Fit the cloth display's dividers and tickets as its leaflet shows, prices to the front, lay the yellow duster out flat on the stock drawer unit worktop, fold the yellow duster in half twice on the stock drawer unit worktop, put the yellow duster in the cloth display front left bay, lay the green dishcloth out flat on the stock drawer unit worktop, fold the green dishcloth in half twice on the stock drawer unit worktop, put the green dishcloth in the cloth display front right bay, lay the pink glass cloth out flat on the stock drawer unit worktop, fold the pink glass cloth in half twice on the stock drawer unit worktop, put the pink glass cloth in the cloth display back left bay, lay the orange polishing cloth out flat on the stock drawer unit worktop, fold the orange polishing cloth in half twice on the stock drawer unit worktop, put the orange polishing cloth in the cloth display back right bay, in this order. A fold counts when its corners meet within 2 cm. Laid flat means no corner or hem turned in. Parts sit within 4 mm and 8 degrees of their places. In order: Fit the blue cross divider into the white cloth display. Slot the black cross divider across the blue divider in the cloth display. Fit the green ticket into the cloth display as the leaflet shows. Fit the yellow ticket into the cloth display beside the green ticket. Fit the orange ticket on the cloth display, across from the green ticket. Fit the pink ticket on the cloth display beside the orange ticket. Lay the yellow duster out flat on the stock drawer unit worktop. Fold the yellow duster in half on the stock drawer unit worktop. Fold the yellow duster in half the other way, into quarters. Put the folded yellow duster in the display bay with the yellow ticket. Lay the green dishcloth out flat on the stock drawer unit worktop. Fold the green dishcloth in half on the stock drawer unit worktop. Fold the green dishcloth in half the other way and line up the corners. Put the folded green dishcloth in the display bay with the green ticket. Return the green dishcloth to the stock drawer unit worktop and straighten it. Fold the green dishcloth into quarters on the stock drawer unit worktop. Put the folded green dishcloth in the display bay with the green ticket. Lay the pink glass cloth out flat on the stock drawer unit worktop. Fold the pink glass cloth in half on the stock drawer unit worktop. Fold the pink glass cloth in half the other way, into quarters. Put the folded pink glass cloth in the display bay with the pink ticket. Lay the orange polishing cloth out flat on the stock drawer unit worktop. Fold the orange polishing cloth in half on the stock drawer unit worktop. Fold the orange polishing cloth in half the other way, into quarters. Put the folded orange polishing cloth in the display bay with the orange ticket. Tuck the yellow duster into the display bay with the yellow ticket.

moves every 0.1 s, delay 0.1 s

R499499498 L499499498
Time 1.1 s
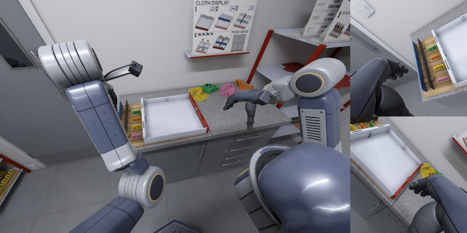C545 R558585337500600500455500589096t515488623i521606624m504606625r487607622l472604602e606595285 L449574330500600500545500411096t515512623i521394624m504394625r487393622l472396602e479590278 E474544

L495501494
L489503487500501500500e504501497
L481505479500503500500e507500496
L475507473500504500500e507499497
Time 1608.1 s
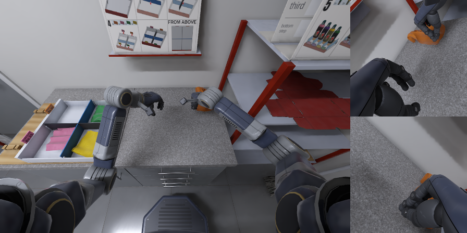C552 R526636371499600508486492599000t516547623i524551626m506545623r490541562l478540556e590603292 L477621353507599510443513419030t515475625i524431626m506431626r490460566l478461560e434625275 E500552

Rt500504498m500502501
Rt500508497i498494497m501500500r500500499l501500499
Rt500507498i498495498m500501501r500500498
Rt500505499i498496499m500502501l500500498
Rt499502500i499497499m500503502r499500500l500500499
Rr500500501l500500501
Rm501503501r500500502
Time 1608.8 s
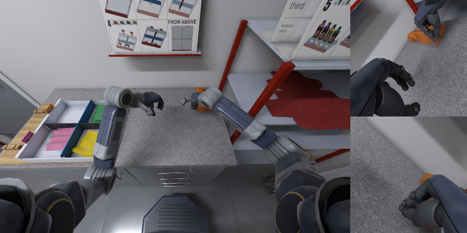C552 R526636371499600508486492599000t516547624i525551626m505545623r490541561l479540555e590603292 L477621353507599510443513419030t515475625i524431626m506431626r490460566l478461560e434625275 E500552

Rt499497500i499499499m501504502r500499502l500500502
Rm501505502r500499503l500499502
Rt499499500i498498499m500503502l500499502
Rt500505498i498495498m500501500r500500501
Rt500508497i498494497m500501500r500501498l500501499
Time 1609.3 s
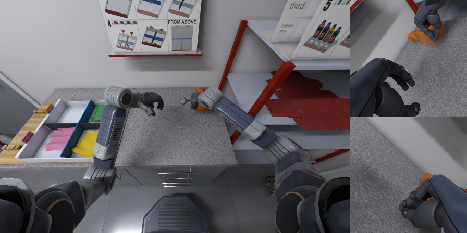C552 R526636371499600508486492599000t516547623i524551626m506545623r490540564l478539558e590603292 L477621353507599510443513419030t515475625i524431626m506431626r490460566l478461560e434625275 E500552

Rt500507498i498495498m500501500r500500497l501501498
Ri498495498r500500497l501501498
Rt500505498r500501498l500500498
Rt500504498i499496498m500502501r500501499
hold
Rt500505498m500501501
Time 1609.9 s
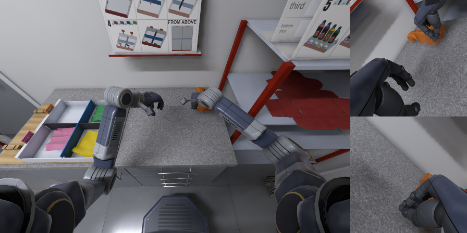C552 R526636371499600508486492599000t516547623i524550626m505545623r490541561l478540555e590603292 L477621353507599510443513419030t515475625i524431626m506431626r490460566l478461560e434625275 E500552

hold
Ri498496498
Rt500504499m501502501
hold
Rt500505498
Rt500503499i499497499m500503501l501500501
Rt500502499r500499501
Rt500504498i498496498m500502501
Rt500505498i498495498m500501501
Rt500507497i498494497m501500500r500501499l500500499
Rt500508497l500501499
Rt500507498i498495498r500501498l500501499
Rt499504499i498496499m500502501r499500499
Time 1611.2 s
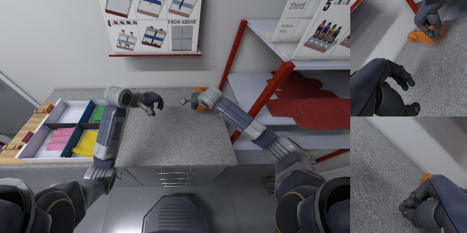C552 R526636371499600508486492599000t516547623i524551626m506545623r490542560l479541555e590603292 L477621353507599510443513419030t515475625i524431626m506431626r490460566l478461560e434625275 E500552

Rt499502499i499497498m500503501r500500501l500500501
R501500501t499501499i499498499
R502501504t499496500i499501499m500507502r500499503l500500502
R504502508500502500500t499490501i500505500m501512503r500498503
R506503511500503500500t499483501i500511499m500514502r500498503l500500502
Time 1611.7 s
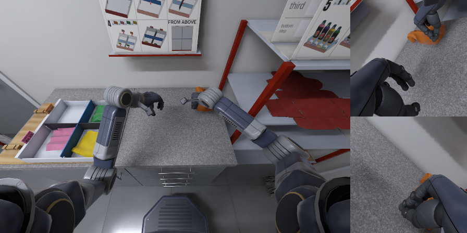C552 R527636373499600508486492599000t516546623i524552626m506546622r490541562l479541556e590602292 L477621353507599510443513419030t515475625i524431626m506431626r490460566l478461560e434625275 E500552

R506504513499503500500t499488502i501507500m501513504r500500502
R506504513499503500500t499486501i500513499m500515502r500500502
R508504512499503500500t500496501i500506500m500506501r500501502l500499502e498495506
R508505512499503500500t500490500i499511500m500510500e498494506
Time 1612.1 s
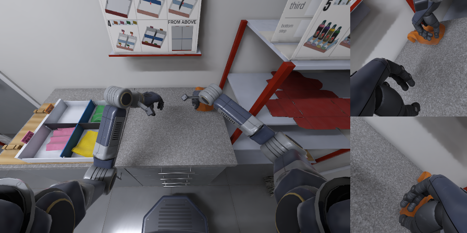C552 R530638379500600506491494599018t515530624i524563626m506564626r490540565l479540558e589601295 L477621353507599510443513419030t515475625i524431626m506431626r490460566l478461560e434625275 E500552

R508506512499504500500t500496500i500504500m500504500
R508506512499505500500t500493500i500507500m500507500
R508506511499504500500t500496500
R508507511499504500500t500495500i500505500m500505500
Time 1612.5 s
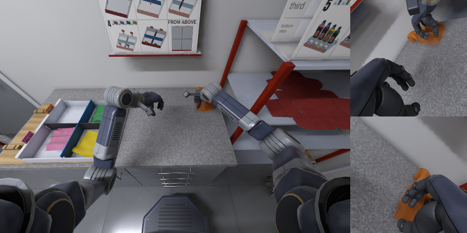C552 R534641384500600504497496600033t515523625i524571626m506571626r490540566l478540559e586599297 L477621353507599510443513419030t515475625i524431626m506431626r490460566l478461560e434625275 E500552

R508506512499504500500t500495500i500504500m500504500
R508506512499504500500
R508506511499504500500t500496500i500503500m500503500
R507507510499504500500
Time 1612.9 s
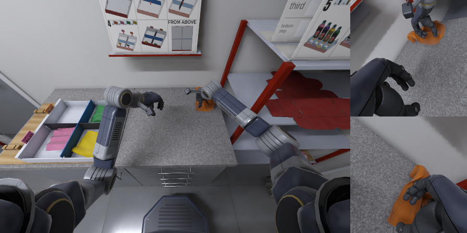C552 R537645390500600502503498600043t515518625i524575626m506576626r490540566l478540559e584598300 L477622353507599510443513419030t515475625i524431626m506431626r490460566l478461560e434625275 E500552

R506509508499503500500
R505512505
R503514503
R502515502
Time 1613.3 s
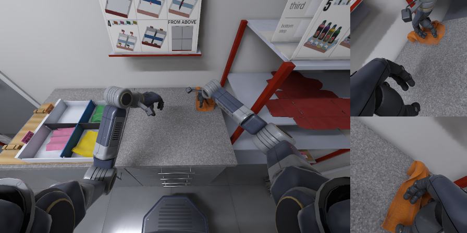C552 R540649394500600500507500600046t515516625i524577626m506577626r490540566l478540559e581599300 L477622353507599510443513419030t515475625i524431626m506431626r490460566l478461560e434625275 E500552

R501513501
R500510500
R500505499
hold
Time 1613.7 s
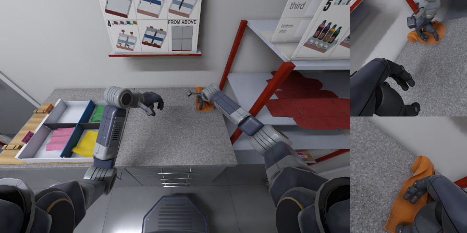C552 R540655394500600500507500600046t515516625i524577626m506577626r490540566l478540559e580600300 L477622353507599510443513419030t515475625i524431626m506431626r490460566l478461560e434625275 E500552

hold
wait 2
R499500499
R499502499
R500503499
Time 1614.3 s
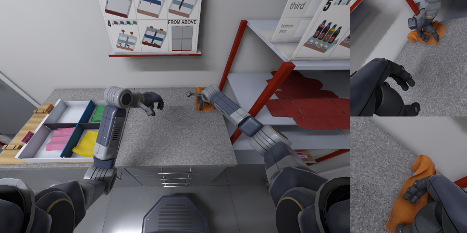C552 R540655394500600500507500600046t515516625i524577626m506577626r490540566l478540559e580600300 L477622353507599510443513419030t515475625i524431626m506431626r490460566l478461560e434625275 E500552

R500503498
Rt501506499i500497499m500498499
R500504499t501515498i499492499m500493499r500500497l501500498
Rt502523495i499488498m500490497
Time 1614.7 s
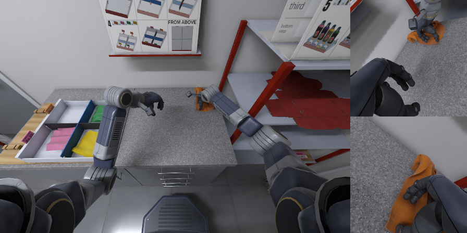C552 R540656395500600501507499600045t515516624i524577626m506577625r490540566l478540559e580600300 L477621353507599510443513419030t515475625i524431626m506431626r490460566l478461560e434625275 E500552

Rt502522495i499489498m500490497r500500497l501500497
Rt502516496i499490498m500491498r500500497
R501502497t499486504i501505502m500503503r500500502l500500502
R501502497t498486505i501506502m500505503
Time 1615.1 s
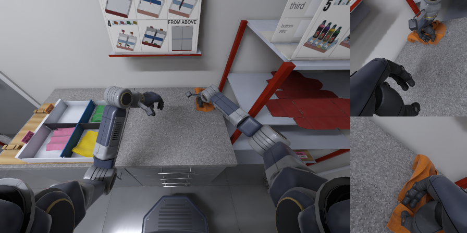C552 R540656395500600501507499600008t517541619i523563623m506565622r490540563l479540556e580600300 L477622353507599510443513419030t515475625i524431626m506431626r490460566l478461560e434625275 E500552

R501503497t499496502i501501501m500500501r500500502l500500502
Rt501511497i500495499m500494498r500500497l500500498
Rt500508498i499495499m500495498
Rt501512497i499494499m500494499
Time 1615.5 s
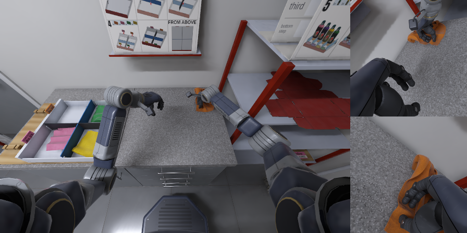C552 R540656395500600501507499600011t516537622i523563624m506564624r490540563l479540557e580601300 L477622353507599510443513419030t515475625i524431626m506431626r490460566l478461560e434625275 E500552

Rt501512496i499493498m500494498r500500497l501500498
Rm500494498l501501498
Rt501509497i500494499m499495499r500500497l500501498
R501504498r499500497l500500498
